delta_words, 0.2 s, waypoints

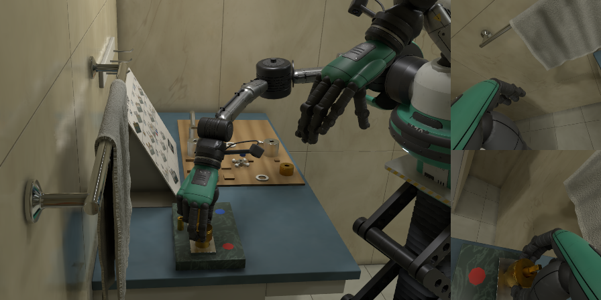R -18 597 944, 0 100 1, -29 1 -96, 35, tips 15 22 124, 24 71 125, 7 72 125, -10 40 63, -21 40 57. L 183 267 734, 0 100 0, 89 0 45, 96, tips 15 12 123, 21 -106 124, 4 -106 125, -13 -107 122, -28 -104 102. Base. Camera 669, 2 39 92, 100 -5 0

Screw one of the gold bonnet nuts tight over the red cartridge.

R right 1 cw 21 close 15t501514497i499494499m499492498r500500498l500500498 L right 0 B500500500
